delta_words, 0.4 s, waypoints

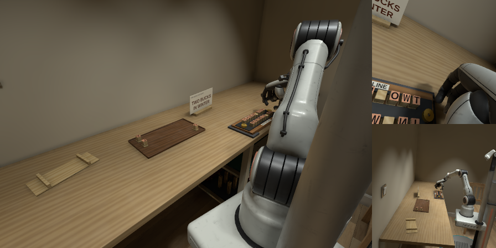R 477 413 991, 0 100 0, -33 0 95, 28, tips 22 32 156, 23 101 157, 9 61 102, -14 57 90, -31 56 81. Base. Camera 1264, -1 46 89, 100 2 0

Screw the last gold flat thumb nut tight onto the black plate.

R left 3 up 46 near 73 cw 15 open 2t500499500i500501500m499500504r500500504l501500503 B500500500
